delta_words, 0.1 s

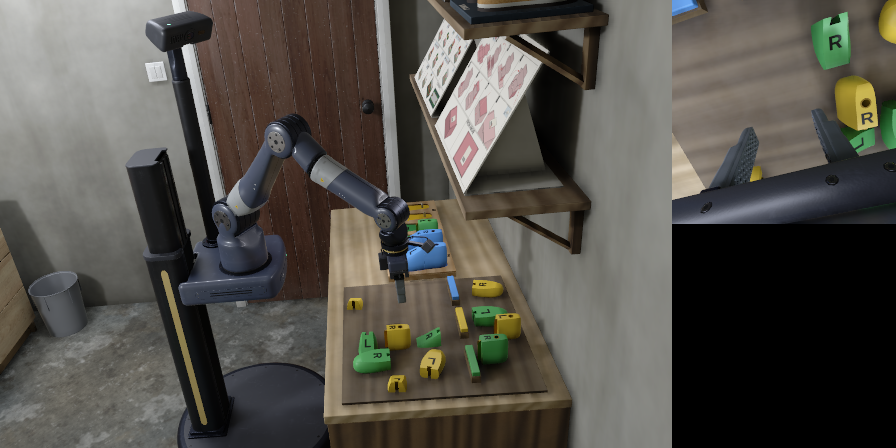R 75 893 1339, 4 100 0, 0 0 -100, 57. Base. Camera 1005, -5 45 89, 99 10 0

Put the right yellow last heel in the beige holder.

R left 11 down 2 near 48 tipleft 1 B500500500
